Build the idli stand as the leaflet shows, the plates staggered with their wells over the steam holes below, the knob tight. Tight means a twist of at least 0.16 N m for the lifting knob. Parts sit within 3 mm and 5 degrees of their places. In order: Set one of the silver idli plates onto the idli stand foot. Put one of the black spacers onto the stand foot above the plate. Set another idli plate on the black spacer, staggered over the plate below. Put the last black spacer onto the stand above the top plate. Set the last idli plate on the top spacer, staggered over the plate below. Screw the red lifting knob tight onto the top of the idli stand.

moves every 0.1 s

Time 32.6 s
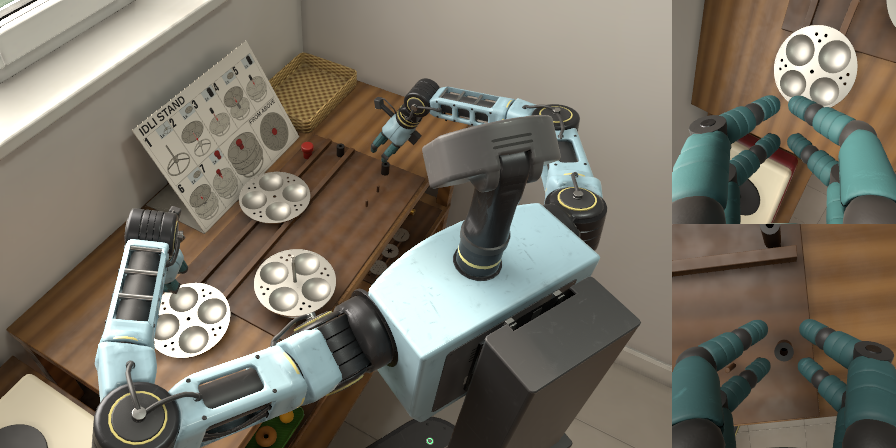C548 R530758546467591524561501579024t519480631i519520631m481520631r481480631e607695486 L417717416477592532593530478006t519511631i519489631m481489631r481511631e440667322

hold
R500503499t500492500i500508500m500508500r500492500
R500508500
R499513500
R498516501
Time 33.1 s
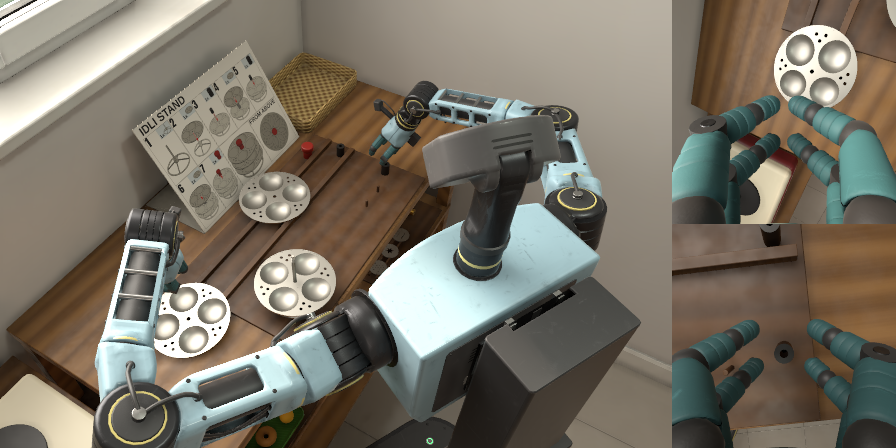C548 R529760546467591525561500579038t519473631i519527631m481527631r481473631e607696486 L417717416477592532593530478006t519511631i519489631m481489631r481511631e440667322

R498517501501500499500
R498518501
R499517501
R498516501
R499513501
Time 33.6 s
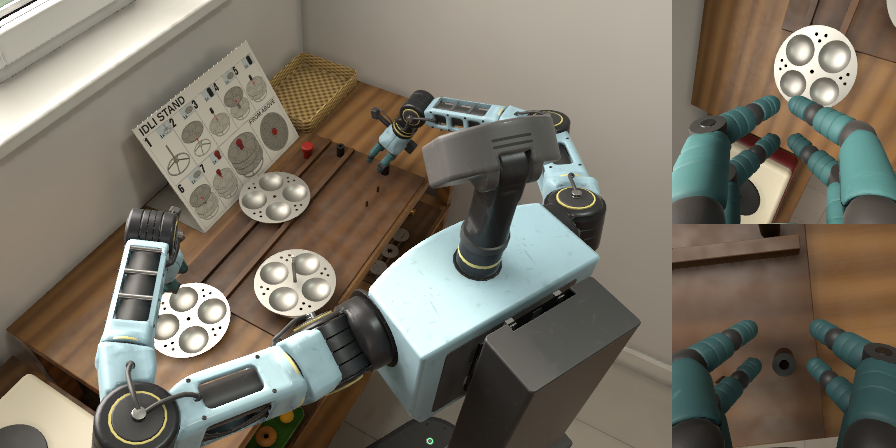C548 R528767547468591525561499579040t519472631i519528631m481528631r481472631e604699486 L417717416477592532593530478006t519511631i519489631m481489631r481511631e440667322

R500509500
hold
hold
hold
hold
R501499500t500511500i500488500m500489500r500512500
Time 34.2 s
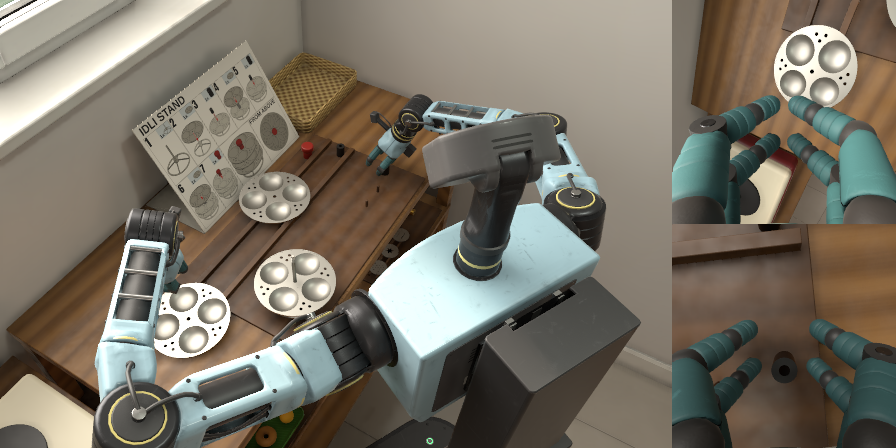C548 R528769547468591525561499579040t519472631i519528631m481528631r481472631e603700485 L417717416477592532593530478006t519511631i519489631m481489631r481511631e440667322

hold
Rt500511500i500488500m500489500r500512500
Rt500502500i500496499m500496499r500505499
Rt500506498i500489496m500489497r500512496
Rt500511495i500482492m500481492r500519491
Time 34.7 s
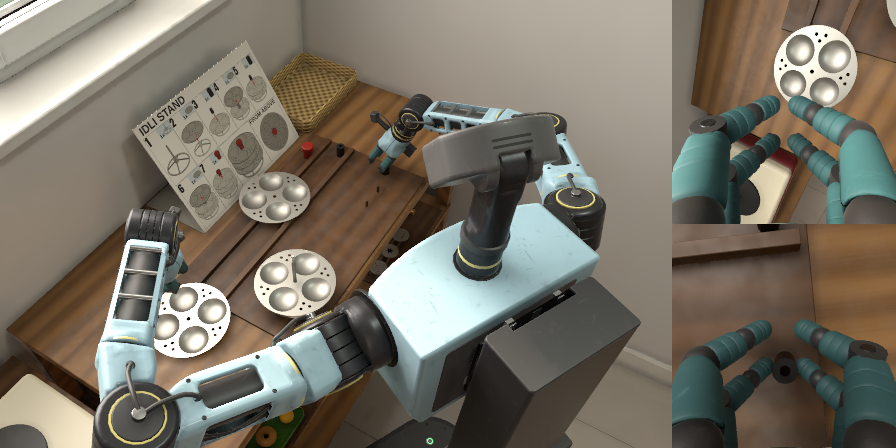C548 R528769547468591525561499579015t519483630i519515630m481518631r481483631e603700485 L417717416477592532593530478006t519511631i519489631m481489631r481511631e440667322

Rt500514494i500479490m500477490r500523489
Rt500509496i500485493
Rt500503499i500495498m500482492r500518492
Rt500496502i500505502m500492497r500508497
Rt500492503i500511504m500498499r500502499
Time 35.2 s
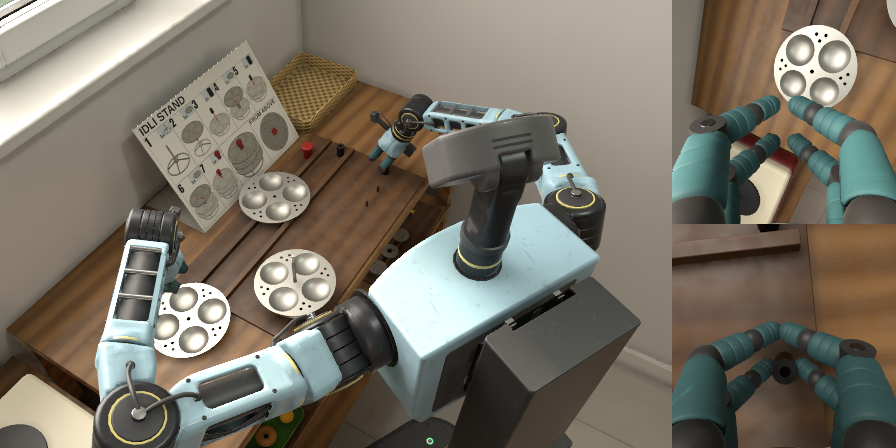C548 R528769547468591525561499579000t519491628i519504626m481516630r481485630e603700485 L417717416477592532593530478006t519511631i519489631m481489631r481511631e440667322

hold
Rt500501500i500499500m500489496r500511496
Rt500510496i500486494m500480492r500520491
Rt500512495i500483492m500478490r500523490
hold
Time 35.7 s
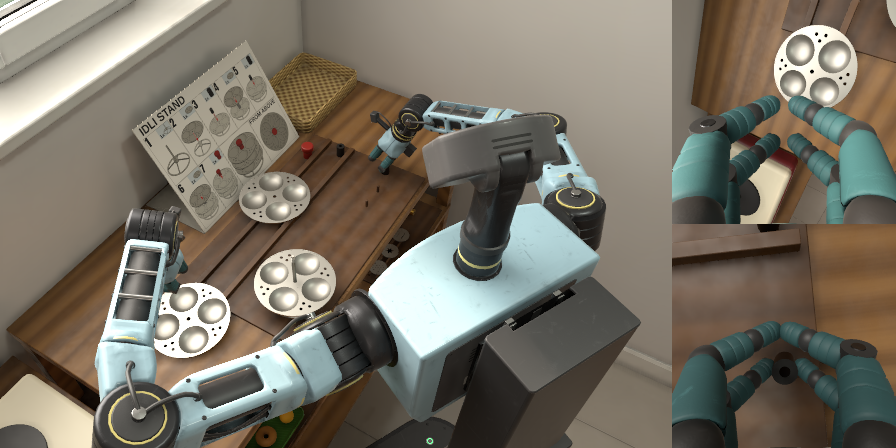C548 R528769547468591525561499579000t519491627i519503626m481516630r481485630e603700485 L417717416477592532593530478006t519511631i519489631m481489631r481511631e440667322

Rt500503499i500495498m500482493r500518492
Rt500496502i500505502m500492498r500508497
R501495499t500492503i500511504m500498500r500502500
R501487499r500502499
R501477499t500500499i500501500m500490496r500510496
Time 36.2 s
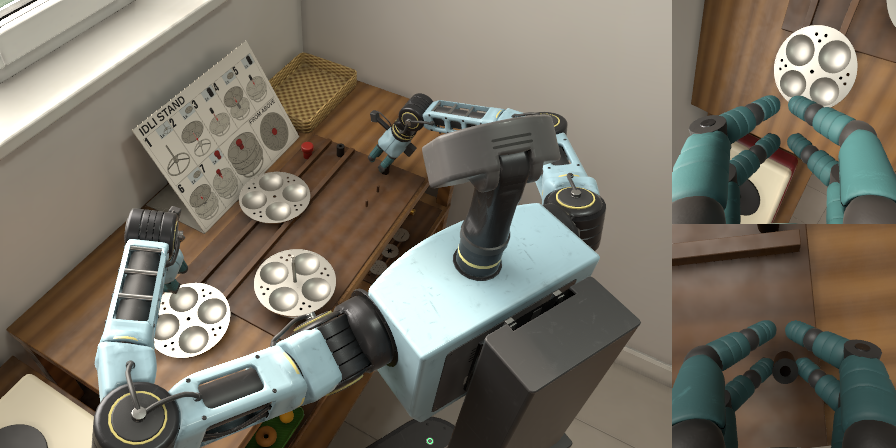C548 R528768547468591525561499579010t519485630i519511629m481517631r481484631e603699485 L417717416477592532593530478006t519511631i519489631m481489631r481511631e440667322

R500469499t500509496i500488494m500481492r500519492
R500471496t500512495i500483491m500477489r500522489
R499478490500499500500i500486493m500478490r500522490
R496488478500497500500t500502499i500496498m500482492r500518492
R491494464499494500500t500495502i500505502m500492497r500508497
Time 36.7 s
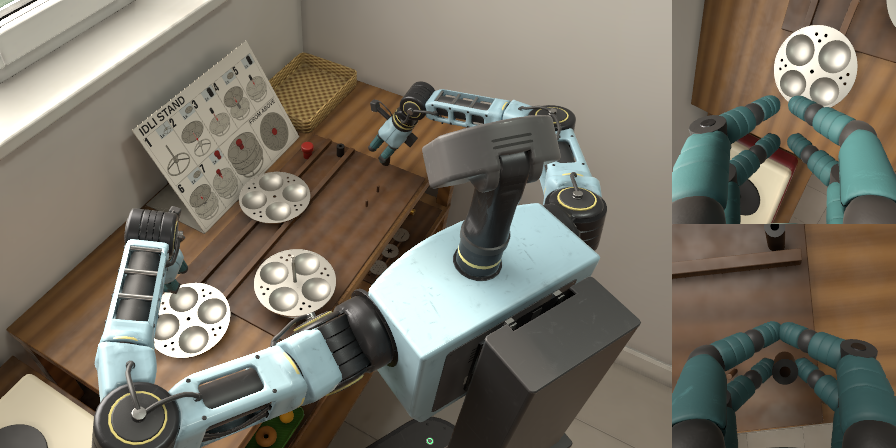C548 R528759545468591525560499580000t519492627i519503625m481516630r481485630e606696486 L417717416477592532593530478006t519511631i519489631m481489631r481511631e440667322

R485496450499492500500t500491503i500511504m500498499r500502499
R478494439499492500500
R474490433499492499500t500501500i500499500m500489496r500511496
R470487429499492499500t500510496i500487494m500480491r500520491
R468484429499492500500t500513495i500482492m500478490r500522490e488491503
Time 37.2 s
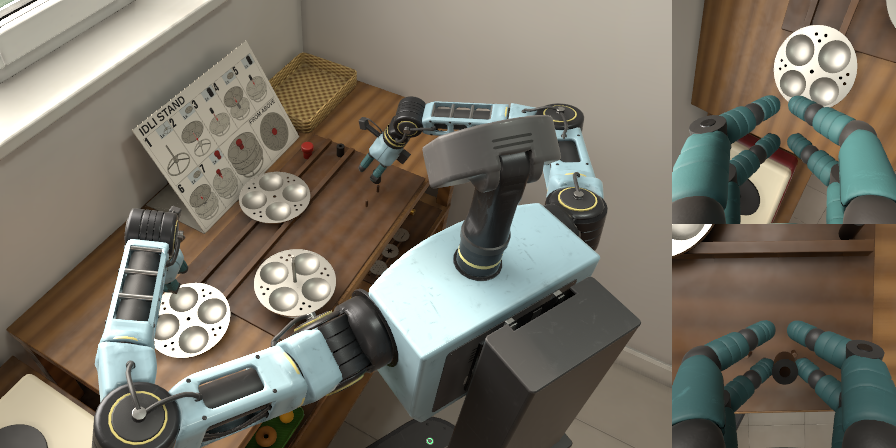C548 R519756524466592522552499585004t519488628i519508627m481516630r481485630e609694485 L417717416477592532593530478006t519511631i519489631m481489631r481511631e440667322

R467483429499492500500i500487494r500522490e485493503
R466481431499492500500t500502499i500496498m500482493r500518492e477491504
R465480431499492500500t500496502i500506502m500492497r500508497 Le499501501
R464479432499493500500t500492503i500512504m500498499r500502499
R463478433500493500500m500498500
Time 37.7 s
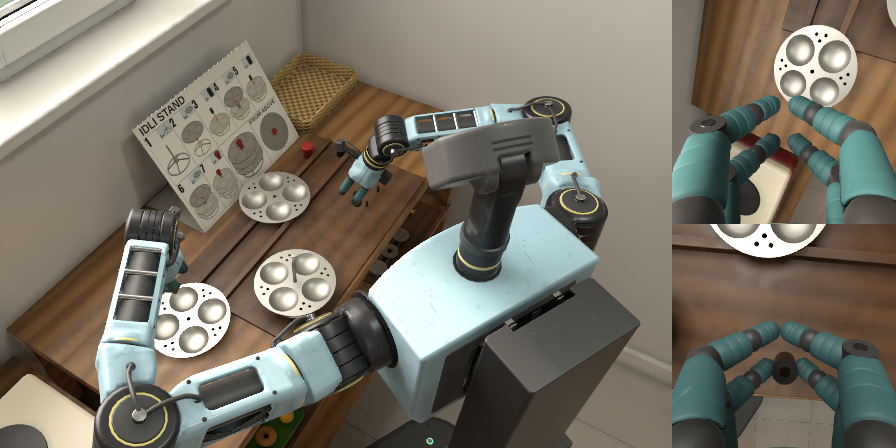C548 R505749498464592518544499590003t519488629i519507627m481517630r481484630e601691487 L417717416477592532593530478006t519511631i519489631m481489631r481511631e440667322

R463478433500493500500t500501499i500499500m500489496r500511496
R463477435500493500500t500510496i500486494m500480492r500520492
R462476435499493500500t500512495i500482492m500478490r500522490
R462476436499492500500t500508497i500487494
R461477437499492501500t500502499i500496498m500482492r500518492
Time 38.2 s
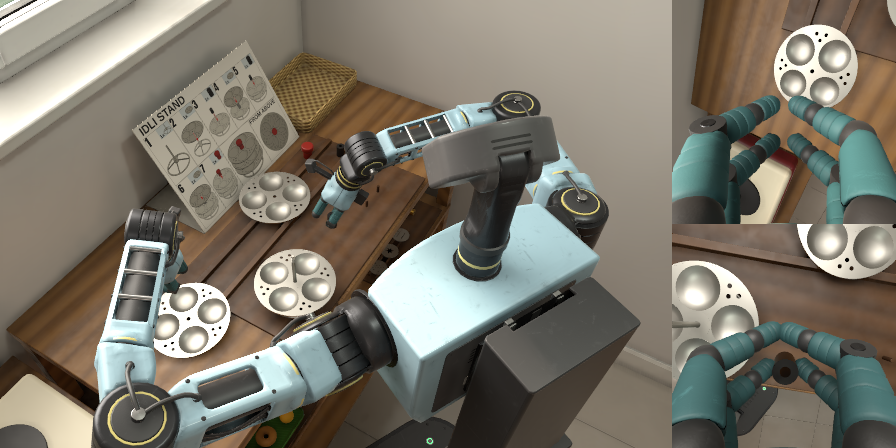C548 R490741473464592515536499593000t519492627i519503625m481516630r481485630e584687486 L417717416477592532593530478006t519511631i519489631m481489631r481511631e440667322

R461478439500491501500t500495502i500506502m500492497r500508497
R462480445500491501500t500491503i500511504m500498499r500502499
R465483452500491501500t500493503r500502500
R471487463500492501500t500501500i500499500m500489496r500511496
R477491473500492501500t500510496i500487494m500480492r500520492
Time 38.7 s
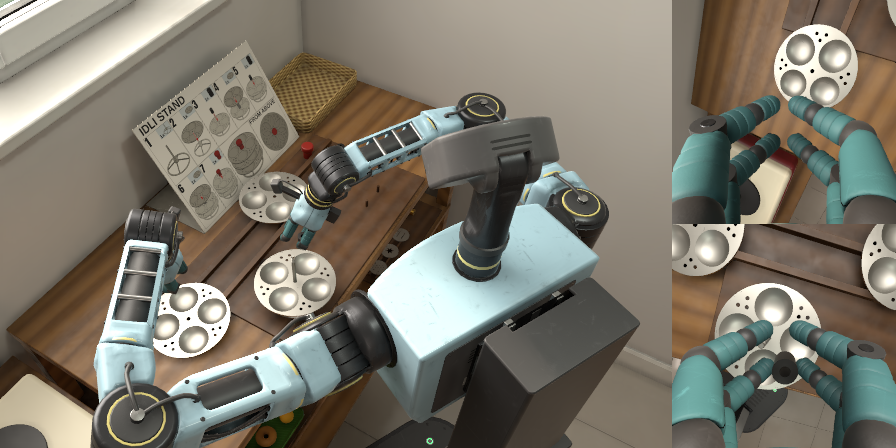C548 R475734453462592511525499597011t519485630i519512629m481517630r481484630e566684480 L417717416477592532593530478006t519511631i519489631m481489631r481511631e440667322

R485495484500494501500t500512495i500483492m500478491r500522490
R492498491m500478490
R497499496500498501500t500502499i500496498m500482493r500518492
Rt500496502i500506503m500492498r500508497
Rt500492503i500512504m500498499r500502499
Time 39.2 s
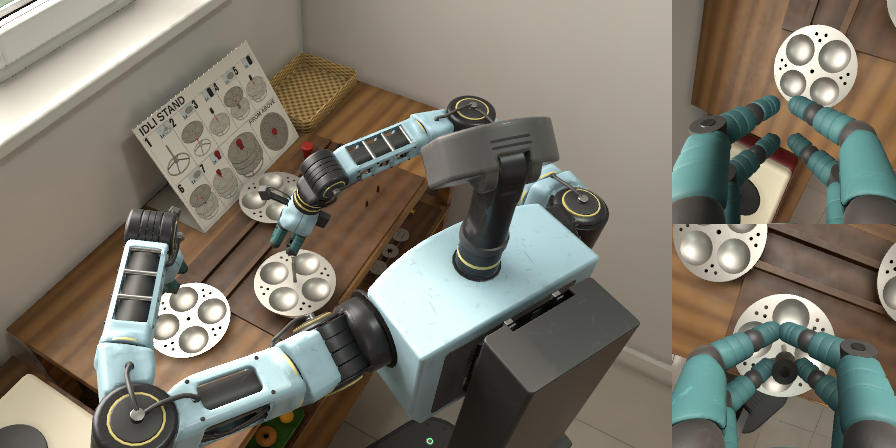C548 R471733449461592509520499598000t519490628i519504626m481516630r481485630e562684478 L417717416477592532593530478006t519511631i519489631m481489631r481511631e440667322

hold
Rt500501500i500499500m500489496r500511496
Rt500510496i500486494m500480492r500520492
Rt500512495i500482492m500478490r500522490
hold
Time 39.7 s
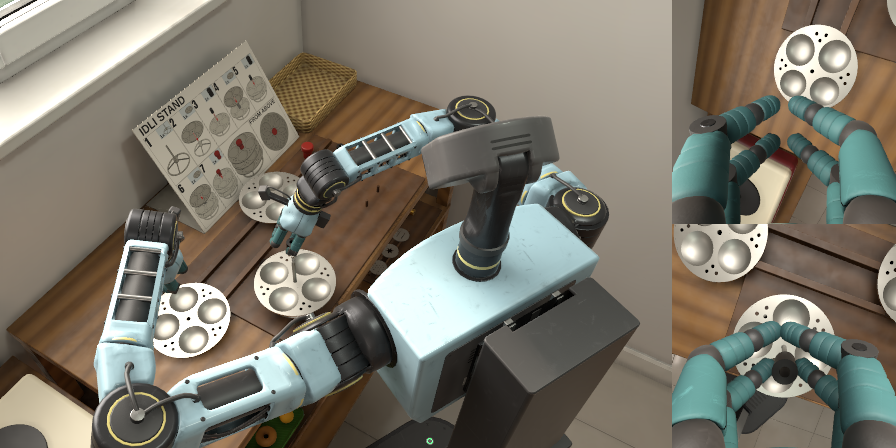C548 R471733449461591509519499598000t519491627i519504626m481516630r481485630e562684478 L417717416477592532593530478006t519511631i519489631m481489631r481511631e440667322

R501501500499500500500t500502499i500496498m500482493r500518492
R501505501t500496501i500506502m500492497r500508497
R501508501498500499500t500492503i500512504m500498500r500502499
R501509501
R501508500t500501500i500499500m500489496r500511496
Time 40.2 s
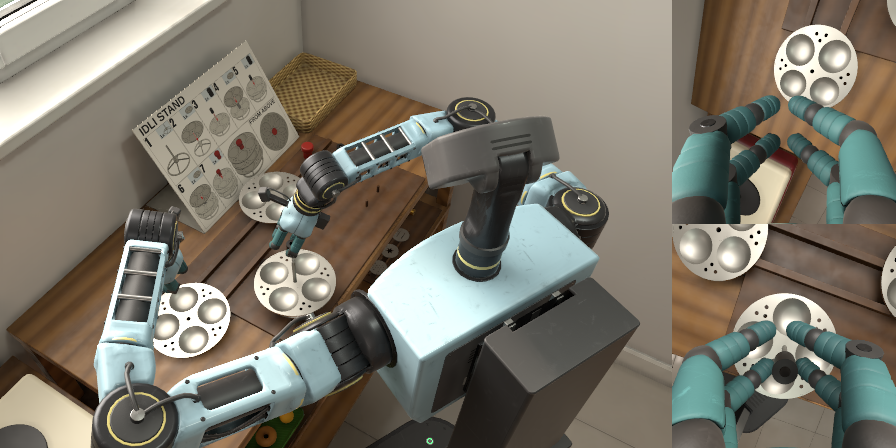C548 R471735449461592507519500598011t519485630i519512629m481517631r481484630e562685478 L417717416477592532593530478006t519511631i519489631m481489631r481511631e440667322

R501508500t500509496i500486494m500480491r500520491
R501508499t500512495i500482492m500477490r500522490
R502508500m500478490
R502506500t500502499i500496498m500482492r500518492
R502504500t500496502i500506502m500492497r500508497
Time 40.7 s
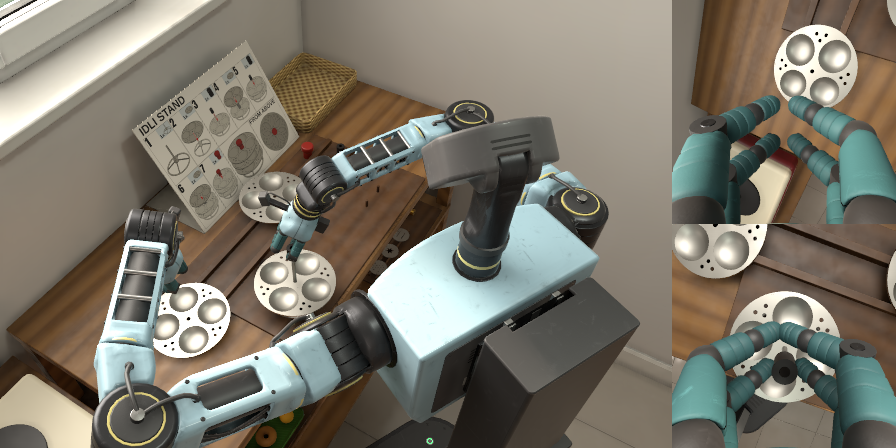C548 R471738449462592507519501598000t519491627i519503626m481516630r481485630e562687478 L417717416477592532593530478006t519511631i519489631m481489631r481511631e440667322

Rt500492503i500512504m500498499r500502499
hold
Rt500501500i500499500m500489496r500511496
Rt500510496i500486494m500480492r500520492
Rt500512495i500482492m500478490r500522490
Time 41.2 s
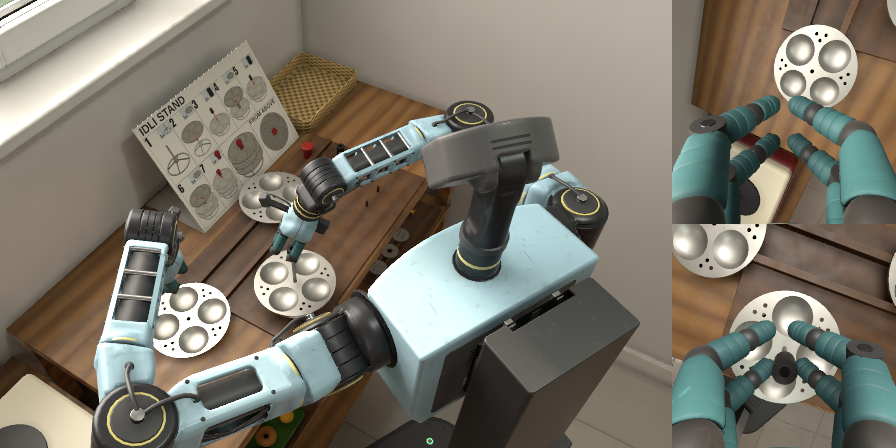C548 R471739449461592507519501598004t519488629i519508627m481516630r481485630e562687478 L417717416477592532593530478006t519511631i519489631m481489631r481511631e440667322

Rr500522490
R501502499t500502499i500496498m500482493r500518492
R501508499t500495501i500506502m500492497r500508497
R501516499t500491503i500512504m500498500r500502500
R501522500t500493503i500511504
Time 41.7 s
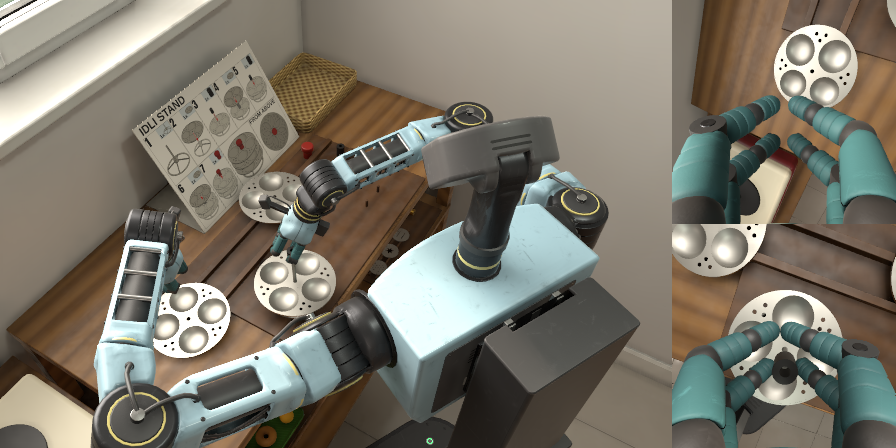C548 R471740449462592507519501598000t519489628i519505626m481516630r481485630e562688478 L417717416477592532593530478006t519511631i519489631m481489631r481511631e440667322

R502527500t500501500i500499500m500489496r500511496
R502529500t500510496i500486494m500480491r500520491
R502529500t500512494i500482491m500478489r500523489
R501528499t500509496i500487493m500478490
R501526499t500502500i500496498m500483493r500518492
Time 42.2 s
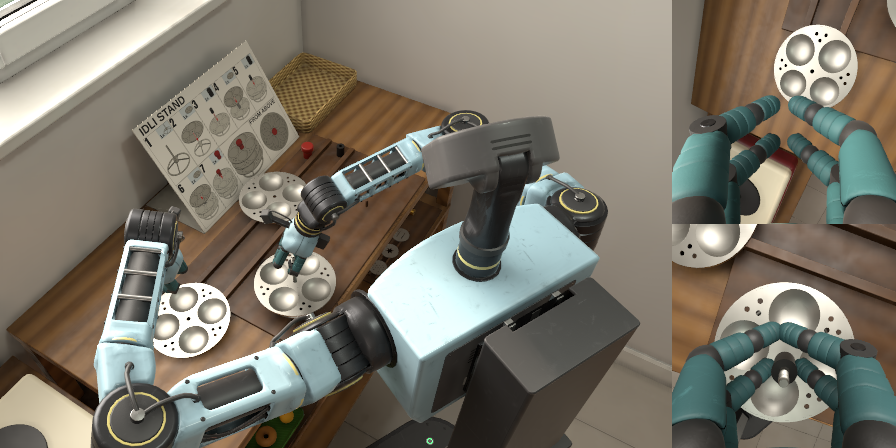C548 R471751449462592507519501598000t519492627i519503625m481516630r481485630e562693477 L417717416477592532593530478006t519511631i519489631m481489631r481511631e440667322

R501523499t500495503i500506503m500492498r500508497
R502518499t500492503i500512504m500498499r500502499
Rm500498499
Rt500501499i500499500m500489496r500511496
Rt500510496i500486494m500480492r500520491
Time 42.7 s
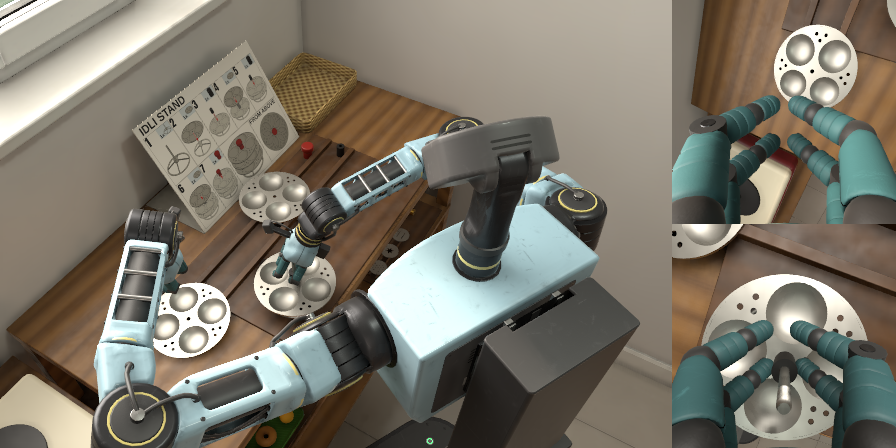C548 R471758449462592507519501598012t519484630i519513629m481517630r481484630e561696477 L417717416477592532593530478006t519511631i519489631m481489631r481511631e440667322

R501500500t500512495i500483492m500478490r500523490
Rr500522490
Rt500502499i500496498m500483492r500518492
Rt500495502i500506502m500492497r500508497
Rt500494502i500507503m500494498r500507498 L502500500501499499500t500509500i500491500m500491500r500509500
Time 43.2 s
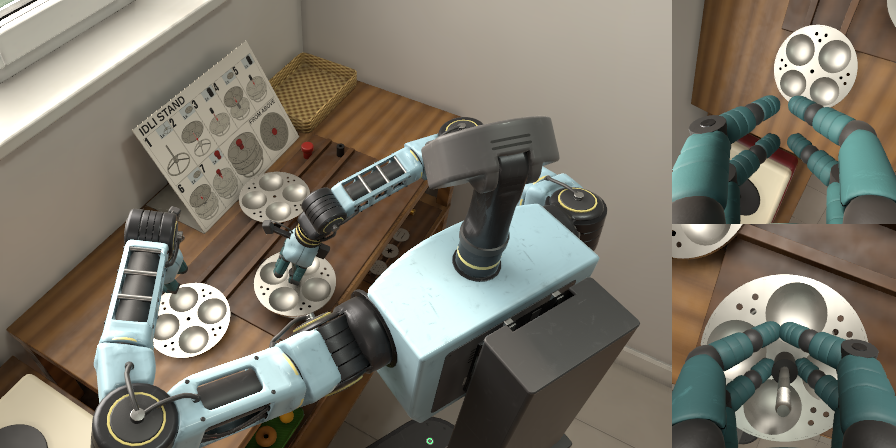C548 R471758449462592507519501598000t519489628i519505626m481516630r481485630e561696477 L417717416477592532593530478006t519511631i519489631m481489631r481511631e440667322

Rt500490503i500513504m500500499r500500499 L502502502501498497500
Rt500487503i500517505m500507501r500492501 L503504505503496493500i500492500
Rt500488502i500517503m500509501r500490501 L505507509504493489500m500496500
Rm500509501r500490501 L506511514505491485500
Rt500497500m500505500r500494500 L507514518505489482500
